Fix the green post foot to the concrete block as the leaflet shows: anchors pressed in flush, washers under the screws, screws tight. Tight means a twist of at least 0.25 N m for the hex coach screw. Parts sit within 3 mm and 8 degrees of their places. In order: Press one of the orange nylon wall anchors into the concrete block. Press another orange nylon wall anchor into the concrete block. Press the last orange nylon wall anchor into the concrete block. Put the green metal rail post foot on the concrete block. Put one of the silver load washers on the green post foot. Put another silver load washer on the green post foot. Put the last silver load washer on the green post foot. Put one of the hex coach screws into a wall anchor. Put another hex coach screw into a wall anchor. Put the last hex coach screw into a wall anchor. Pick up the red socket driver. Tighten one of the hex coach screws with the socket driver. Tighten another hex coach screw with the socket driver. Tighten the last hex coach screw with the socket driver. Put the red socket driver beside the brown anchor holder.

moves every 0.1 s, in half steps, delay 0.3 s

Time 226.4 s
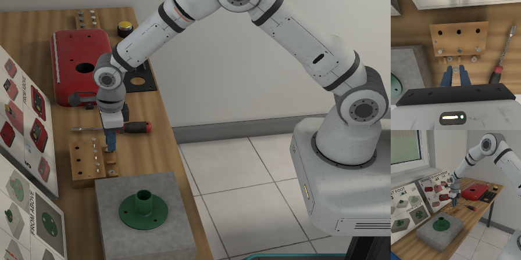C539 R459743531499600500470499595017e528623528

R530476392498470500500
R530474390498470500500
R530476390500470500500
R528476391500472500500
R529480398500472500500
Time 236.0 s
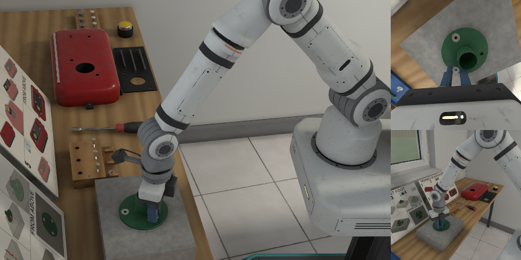C539 R491744472499600500520500598017e545611496

R500518500
R500516500
hold
R500504500
hold
hold
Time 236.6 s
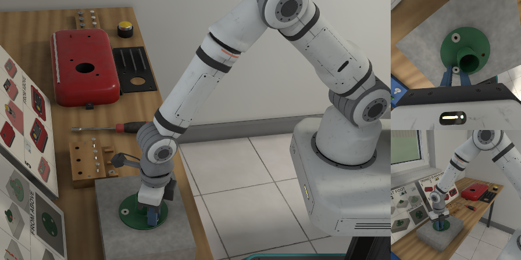C539 R491747473500600500520500598017e543613495

R500502500500502500510
R500502500500502500506
R500502500500500500500
hold
R500492500
R500474500
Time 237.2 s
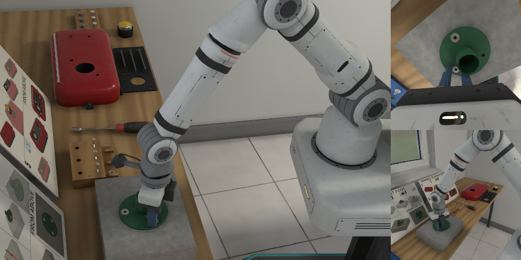C539 R491747473500600500521500598023e543614495

R500446500
R502420500
R496416509500504502500
R487434524500514500500
R476462544500524500500
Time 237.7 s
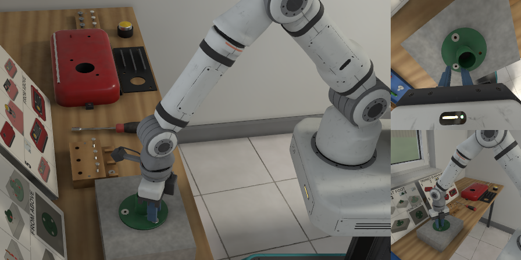C539 R491742473500600500520500598023e545611496

R467486558500532500500
R463500568500536500500
R460504569500538500500
R460504571500540500477
R460504569500540500500
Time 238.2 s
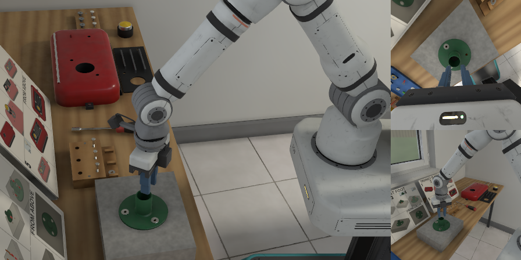C539 R486728482499600500537500593023e551605503

R462504570500540500500
R462504570500538500500
R462504571502538500500
R460504571502538500500
R460504569500540500500
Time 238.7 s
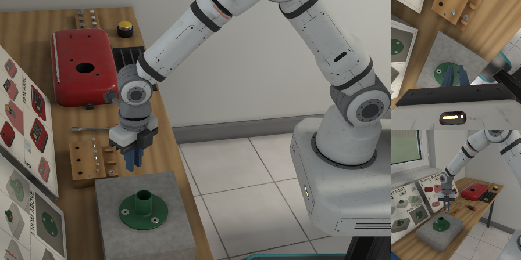C539 R477730498499600500564501577013e545607511

R460504569500540500500
R462508570500538500500
R462518570502538500500
R466540562500534500500
R473570549500528502500
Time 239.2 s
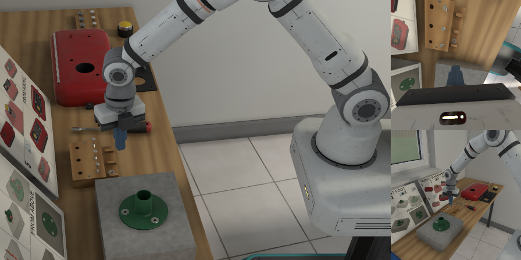C539 R466731518500600500588500548000e539612520

R483588531500518502500
R491586514502508500500
R497568503
R500548500
R500528498
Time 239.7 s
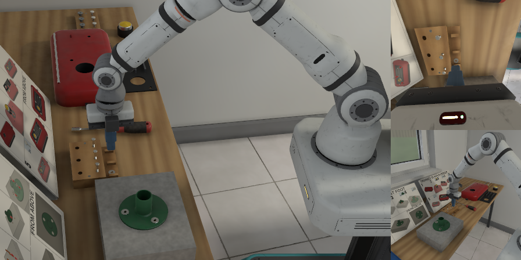C539 R459746530500600500597500525000e529622527

hold
R500502500
hold
hold
hold
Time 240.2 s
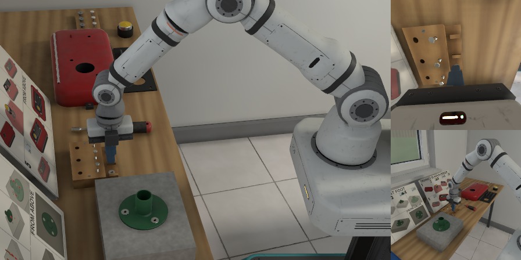C539 R459755530500600500597500525000e524629527

R503508497
R504514493500500502500
R505520489
R504518491
R503526495
R503530497
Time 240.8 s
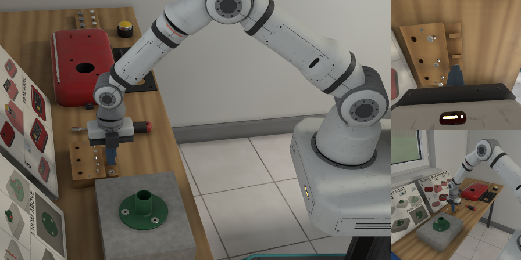C539 R459756529499600500597501525000e524629527

R502524498
R500512500
hold
hold
R503502503
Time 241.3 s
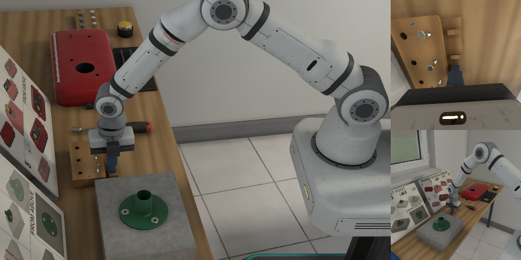C539 R460763528499600500597501525000e522633526

R508502508
R512502511
R512502511
hold
R503500503
R502494502
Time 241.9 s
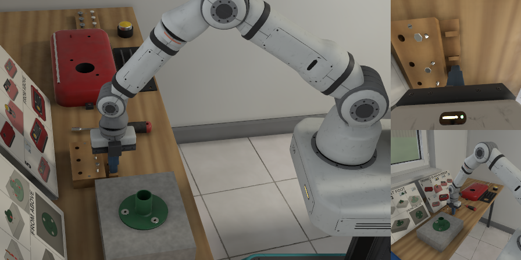C539 R461763529499600500597501526000e522632527

R500488500
R497484497
R497486493500500500524
R497492495
hold
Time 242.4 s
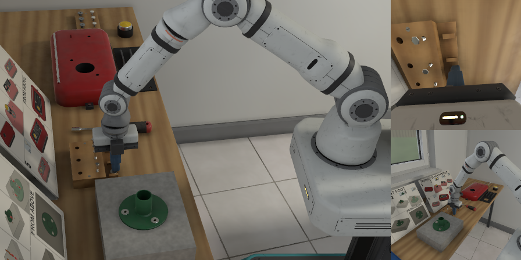C539 R462762530499600500597501525000e523631527

hold
hold
hold
hold
hold
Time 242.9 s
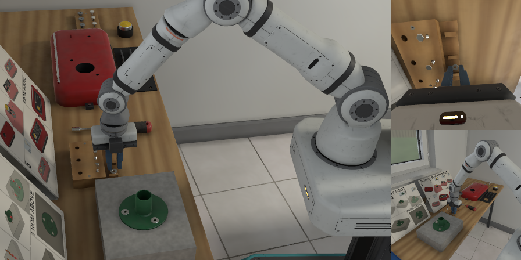C539 R461760529499600500597501525014e523630527

hold
R498500498
R498504498
R498510500
R498514500
R500516500
R500510500
hold
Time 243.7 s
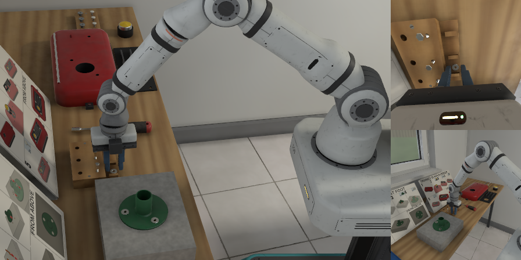C539 R461761529499600500597501525024e523631527

R500500500
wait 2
R500500500500500500489
hold
R500500500
hold
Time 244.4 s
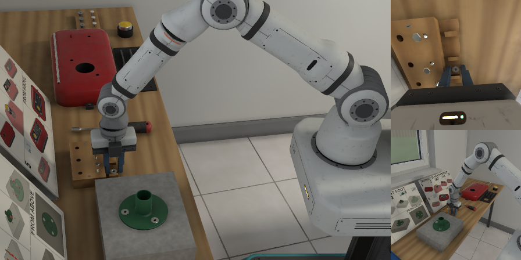C539 R461763529499600500597501525024e522633527

R500490500
R500472500
R502442500
R502416498500498500500
R506410493500488500500
R512426482500474500500
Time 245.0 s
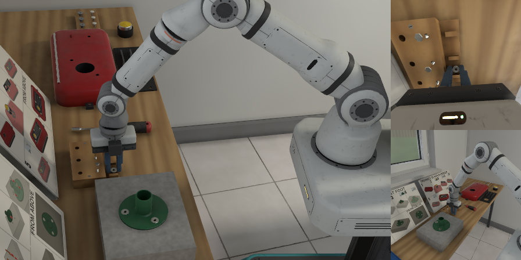C539 R461761529499600500597501525017e523631527

R518452475500464500500
R518476473500460498500
R518492473500460498500
R516496473500460500500
R518494473500460500500
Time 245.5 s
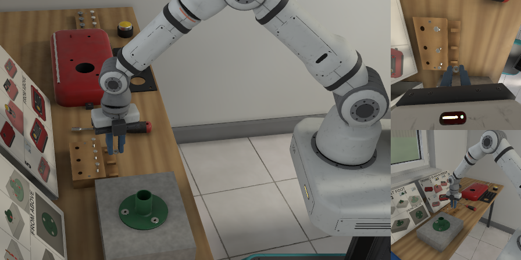C539 R463743526498600500592502540017e531619525

R520494474500458500500
R518496473500458500500
R519496471500460500500
R519494471500460500500
R518496473500460500500
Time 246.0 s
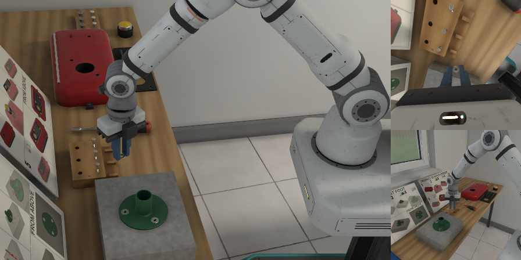C539 R467741520499600500575501567017e534616521

R518496473500460500500
R518496473500460500500
R518494473500458500500
R518494473500458500500
R519496471500460500500
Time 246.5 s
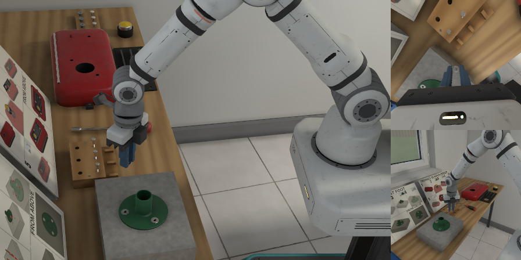C539 R472740512499600500543501590017e537613518

R518496473500460500500
R518494473500460500500
R520494474500460500500
R520496474500460500500
R518496473500458500500
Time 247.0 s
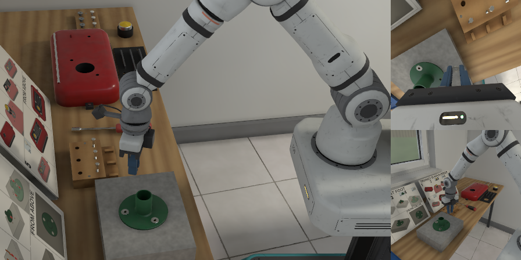C539 R476739506499600500512500599017e540611514

R516496473500458500500
R518494473500460500500
R518494473500460500500
R519494471502460500500
R518502473502460500500
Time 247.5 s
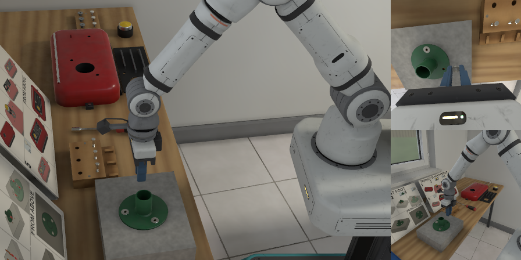C539 R481738499499600500472500596017e543609511

R518510475500462500500
R512524482500470500500
R506534489500484500500
R503532495
hold
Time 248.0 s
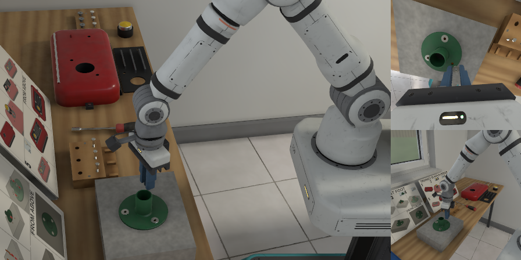C539 R486738492498600500441499581017e545608507

R500504500
hold
hold
R500506500
R500512500500498500500
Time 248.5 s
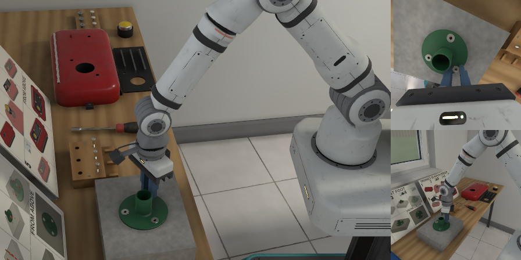C539 R487743490498600500436499576017e542610505

R500518500
R500516500
R502510500
hold
R500500500
